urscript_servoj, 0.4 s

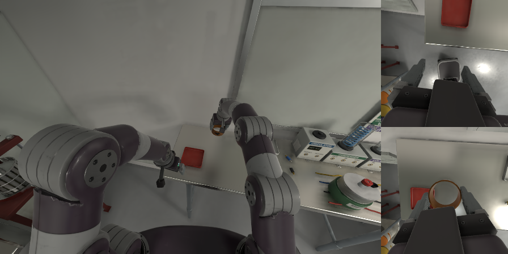R joints -4 45 16 54 0 46 0, 661 -143 226, 32 2 -95, 7 -100 0, 76. L joints -16 -8 34 120 1 18 0, 375 98 232, 28 -9 -96, -27 -96 1, 92. Torso joints 831. Base. Camera 26 6 822, 73 2 -69, 3 -100 0
servoj([-0.0734, 0.7881, 0.2802, 0.9410, -0.0030, 0.8015, 0.0065]) # right
rq_move(47) # right
servoj([-0.2864, -0.1371, 0.5890, 2.0861, 0.0091, 0.3085, 0.0004]) # left
rq_move(6) # left
set_torso([0.831])
set_base([0.000, 0.000, 0.0000])

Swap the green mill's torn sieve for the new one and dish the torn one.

servoj([-0.0694, 0.7913, 0.2791, 0.9382, 0.0023, 0.8022, -0.0004]) # right
rq_move(74) # right
servoj([-0.2921, -0.1327, 0.5881, 2.0816, -0.0018, 0.3108, 0.0159]) # left
set_base([-0.019, 0.057, 0.0737])
